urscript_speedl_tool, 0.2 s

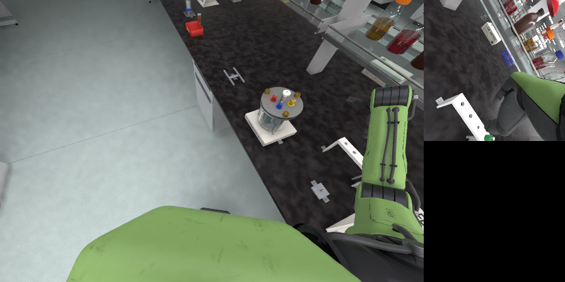R 603 510 324, 19 93 -30, 83 1 56, 21, tips 15 22 124, 15 72 126, 6 44 74, -10 40 66. Base. Camera 1589, 0 87 49, 100 0 0

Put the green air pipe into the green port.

speedl(in_tool([-0.167, 0.033, 0.162, 0.25, -0.13, 0.56]), a=5)
rq_move(198)
set_thumb([0.000, 0.000, 0.000])
set_index([0.000, 0.000, 0.000])
set_middle([0.000, 0.000, 0.000])
set_ring([0.000, 0.000, 0.000])
set_base([0.000, 0.000, 0.00])
